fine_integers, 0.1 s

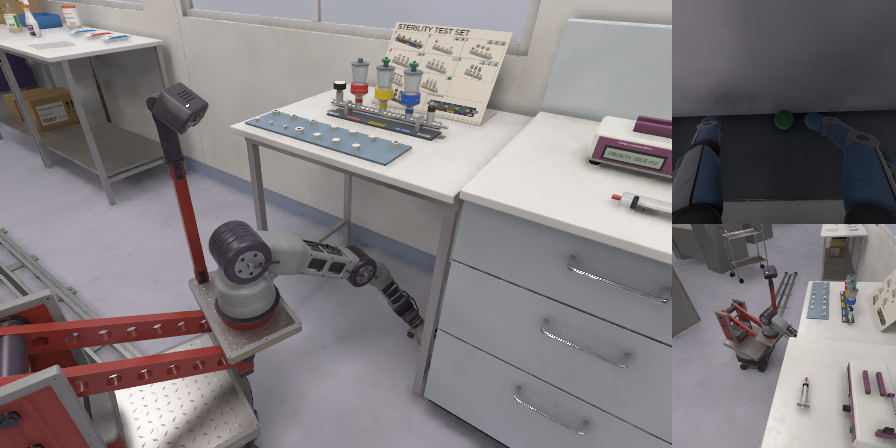R 948 -184 40, 27 -76 -59, 94 33 1, 94, tips 18 -79 146, 18 31 147, -18 102 129, -18 -102 129. Base. Camera 38 -804 1316, 46 70 -55, 84 -55 0
94751,-18444,3987,13270,18641,-6657,9446,1847,-7904,14593,1842,3142,14672,-1842,10227,12863,-1842,-10214,12863,0,0,0

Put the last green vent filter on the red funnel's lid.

94751,-18446,3988,13270,18640,-6657,9414,1847,-7802,14593,1842,3138,14665,-1842,10216,12801,-1842,-10219,12802,1,-1,-6
